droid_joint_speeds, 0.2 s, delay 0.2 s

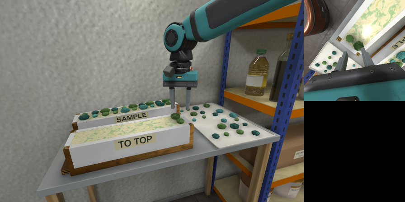R joints -28 7 100 0 72 60, 644 306 141, 0 0 -100, 54 84 0, 41. Camera 184 507 334, 92 -20 -33, -23 -97 -5

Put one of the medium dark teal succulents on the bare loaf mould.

[0.21, -0.10, 0.37, 0.01, -0.28, 0.26, 0.63]
